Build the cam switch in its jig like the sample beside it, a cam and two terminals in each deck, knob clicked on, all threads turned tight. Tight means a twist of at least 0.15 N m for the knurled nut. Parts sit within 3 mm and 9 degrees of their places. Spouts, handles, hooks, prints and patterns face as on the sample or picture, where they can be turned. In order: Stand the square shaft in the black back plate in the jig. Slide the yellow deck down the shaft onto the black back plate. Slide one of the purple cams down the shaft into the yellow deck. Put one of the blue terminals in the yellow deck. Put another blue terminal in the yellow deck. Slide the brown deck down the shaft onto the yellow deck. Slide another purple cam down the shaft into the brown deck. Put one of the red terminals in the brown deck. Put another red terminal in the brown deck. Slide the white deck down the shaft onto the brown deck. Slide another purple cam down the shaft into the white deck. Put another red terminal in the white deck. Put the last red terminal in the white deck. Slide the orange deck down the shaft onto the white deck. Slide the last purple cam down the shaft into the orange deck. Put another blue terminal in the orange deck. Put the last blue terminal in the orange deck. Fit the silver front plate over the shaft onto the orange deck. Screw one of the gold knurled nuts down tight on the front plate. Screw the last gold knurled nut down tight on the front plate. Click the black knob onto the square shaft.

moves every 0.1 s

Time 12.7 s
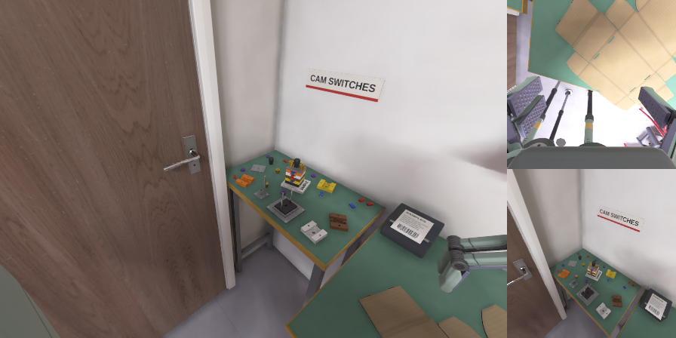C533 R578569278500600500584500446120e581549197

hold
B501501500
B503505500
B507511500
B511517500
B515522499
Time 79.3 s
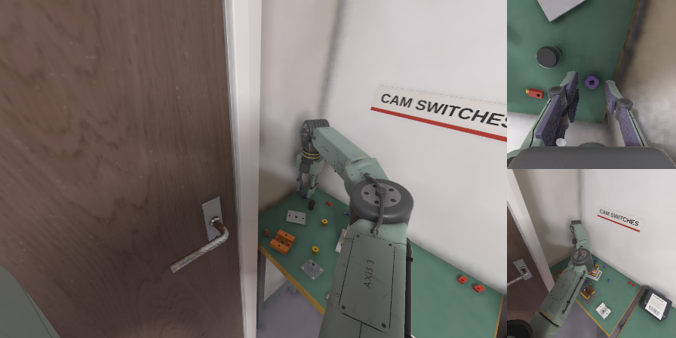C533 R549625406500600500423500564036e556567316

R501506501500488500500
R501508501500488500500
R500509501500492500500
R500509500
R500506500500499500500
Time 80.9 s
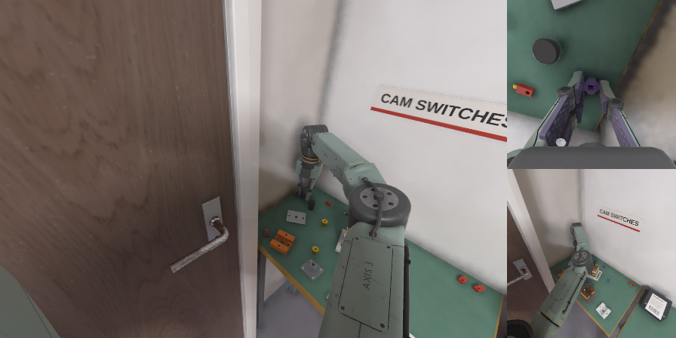C533 R550630407500600500415500552020e556570316

R501476494500501500500
R502464484500502500500
R503460474500502500500
R505462463500503500500
R505470456499504501500
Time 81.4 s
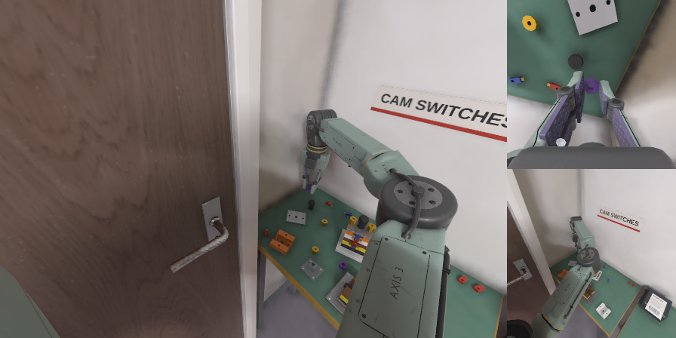C533 R551615399501600501416500554020e565559307

R506475450499505501500
R506480448499505501500
R506484446499506501500
R506488446499505501500
R507491446499505501500e526501455
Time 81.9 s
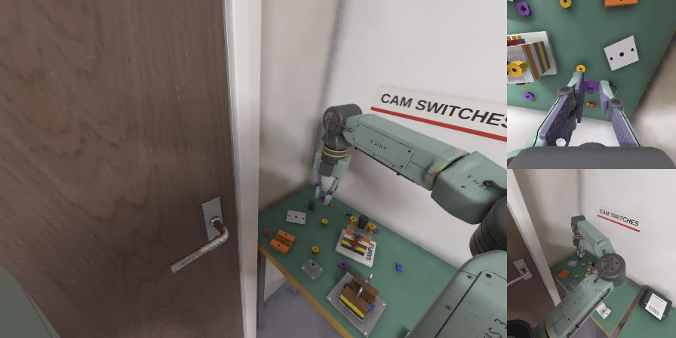C533 R554603369500600501422500563020e581548283

R507493445499505501500e525506454
R507495444499505500500e520502452
R507496443499505500500e515496449
R506498444498505501500
R507500443498505501500
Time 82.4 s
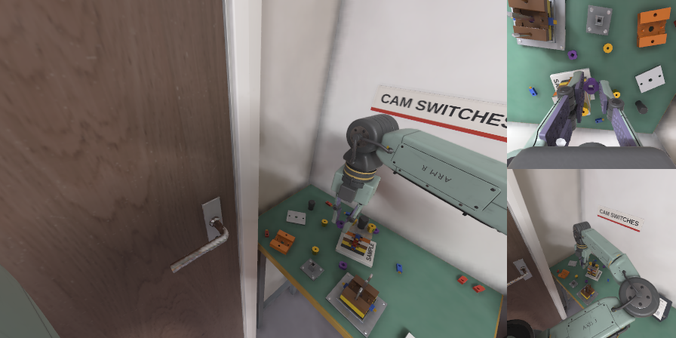C533 R558601340500600501428500570020e591549256

R507503444499505500500
R506504445499505500500
R505505452499503501500
R505507460499502501500
R504509471
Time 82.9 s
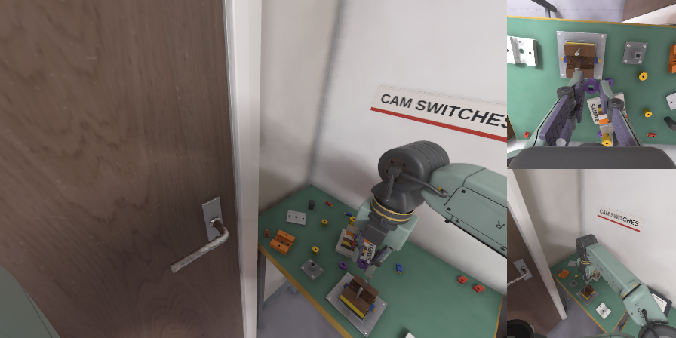C533 R561603314500600500433500574020e592550230

R502508482
R501505492
hold
hold
hold
R500501500
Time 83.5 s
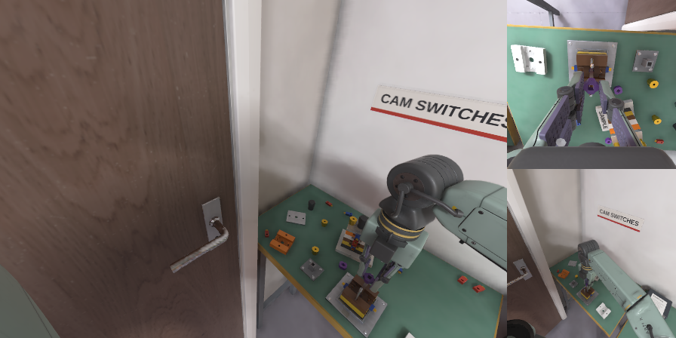C533 R561606309500600500433500574020e592552225

R500503500
R499505500
R499505500
R500505500
R501506500
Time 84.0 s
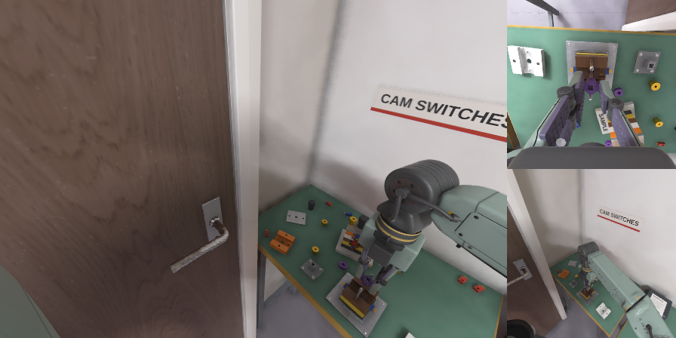C533 R561608309500600500433500574020e592552225

R501506500
R500505500
R500505500
R500506500
R500506500
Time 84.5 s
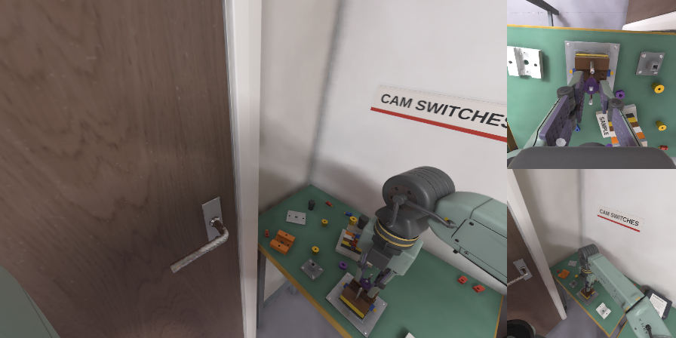C533 R561611309500600500433500575020e593554225

R500505500
R500505500
R500506500
R500506500
R500505500
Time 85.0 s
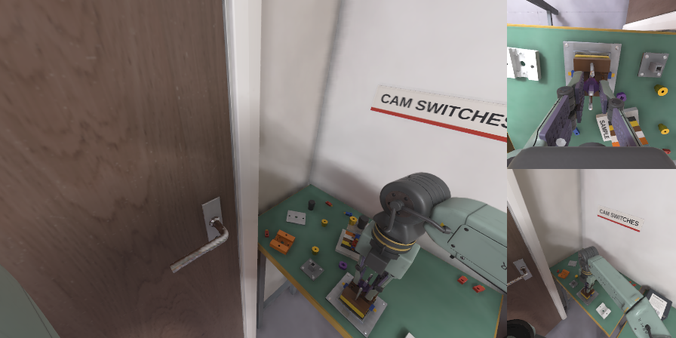C533 R561614309500600500433500575020e593555225

R500505500
R500506500
R500506500
R500505500
R500505500
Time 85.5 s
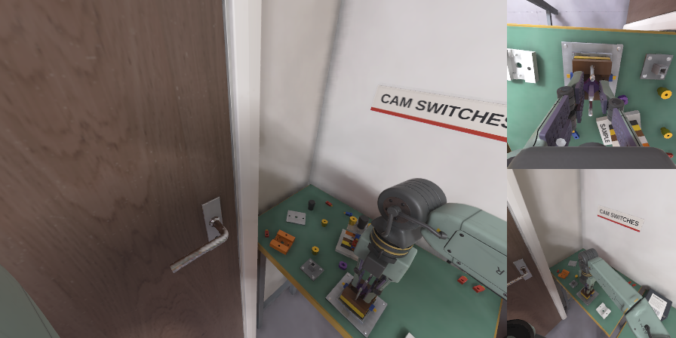C533 R561617309500600500433500574020e594556225

R500505500
R500506500
R500505500
R500504500
hold
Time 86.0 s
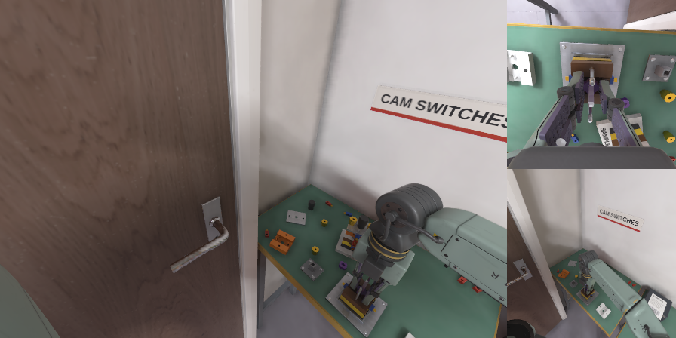C533 R561619309500600500433500574020e594557225

hold
hold
R500500500500500500510
R500500500500500500508
hold
hold
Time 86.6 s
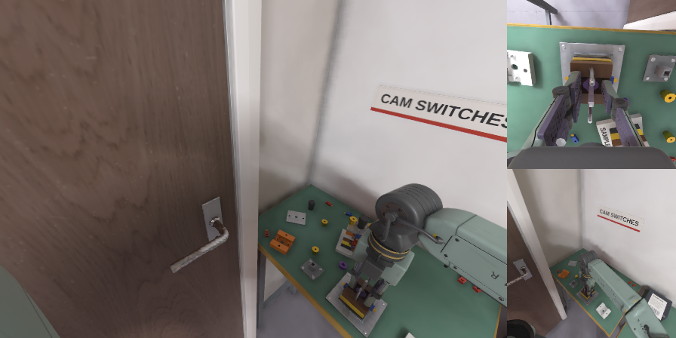C533 R561620309500600500433500574028e594557225

hold
hold
R500490500e500500499
R500478500
R500464503500501500500
R501456507500503500497
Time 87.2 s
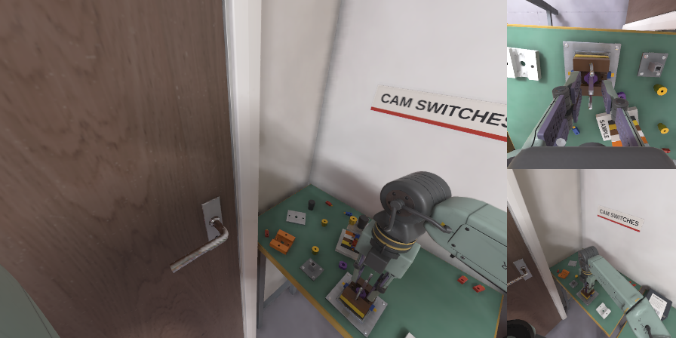C533 R561611310500600500434500575028e593554225

R502457519500509500500
R504464532500515500500e495478531
R505473544500521500500e500491545
R506481551500526500500e499494550
R507491553500529500500e495493550
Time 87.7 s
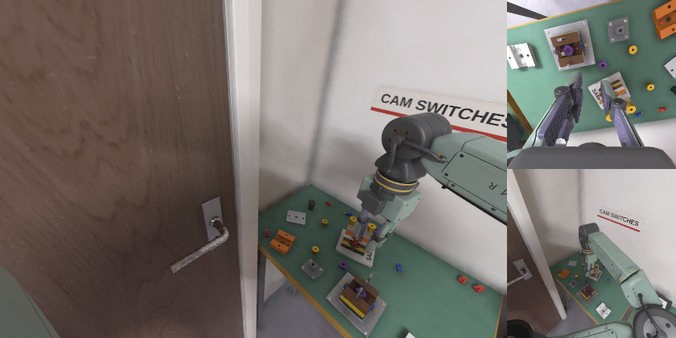C533 R563594327500600500458500591025e591546242

R507496554500530500500e495501551
R507501554500530499500e494505551
R507506553500529499500e491503547
R506509554501530499500
R506512554501530499500
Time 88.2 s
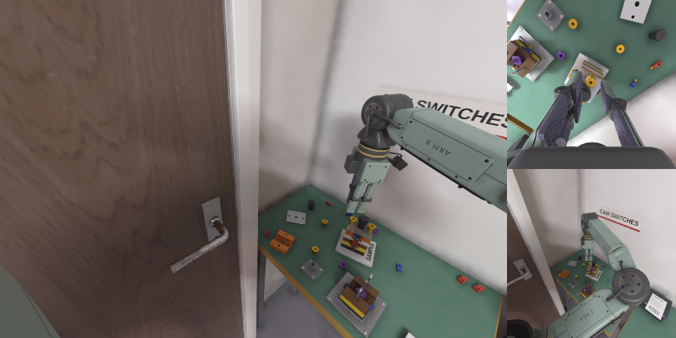C533 R567594355499600499511501599025e587546269

R507516551501529499500
R507520551501530499500
R507524549501530499500
R506528547501529499500
R506534543501528499500
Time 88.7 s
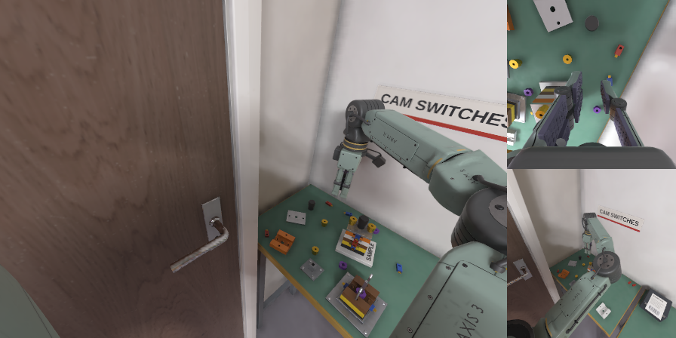C533 R570604381499600499560502580025e576552292

R505538538501526499500
R504539528501519499500
R503537519501512499500
R502531510501506499500
R501523505
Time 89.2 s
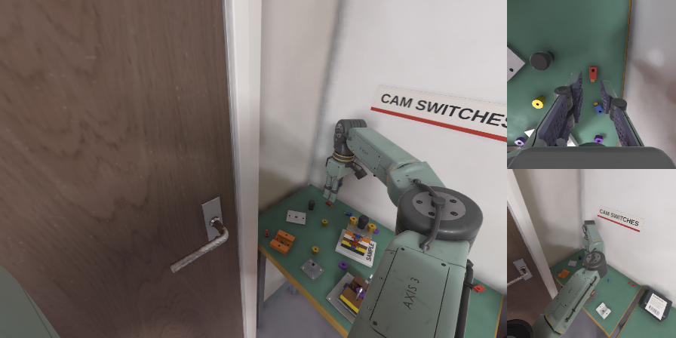C533 R572621394499600499581501559025e569563304

R500513501
R500504500
hold
R501500500500501500500
hold
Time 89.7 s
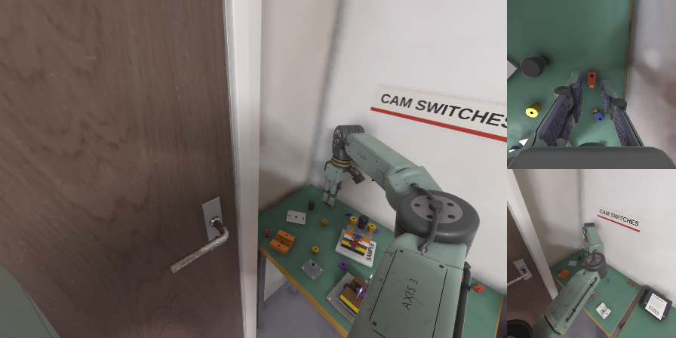C533 R572626395500600500582500558025e570564304

hold
R499506500
R499511500
R499513500500501500500
R500509500
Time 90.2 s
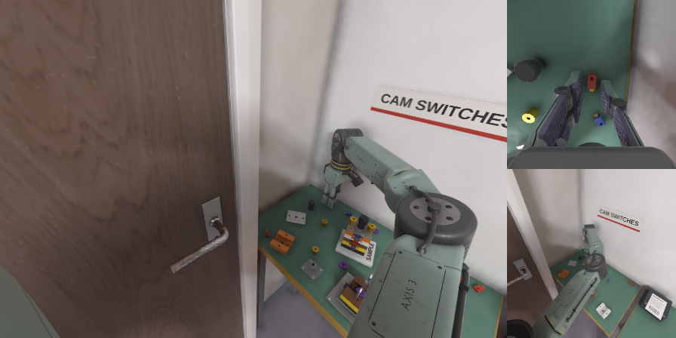C533 R571629395500600500582500557025e570566304

R500505500
R500502500
R500501500
R500501500500500500483
hold
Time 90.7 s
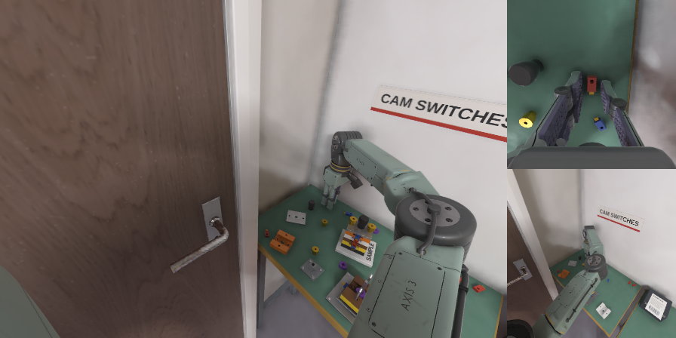C533 R572631395500600500582500557024e570566304

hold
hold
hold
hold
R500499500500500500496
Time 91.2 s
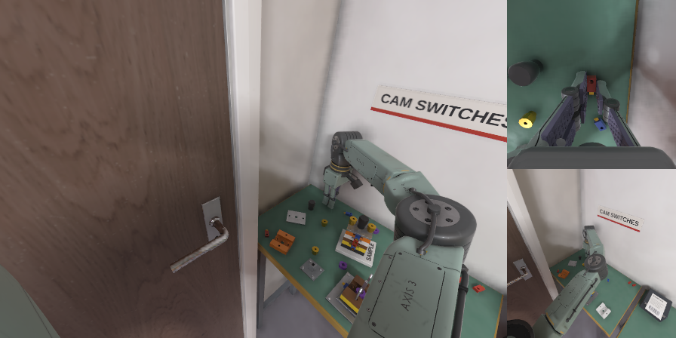C533 R572631395500600500582500557012e570566304

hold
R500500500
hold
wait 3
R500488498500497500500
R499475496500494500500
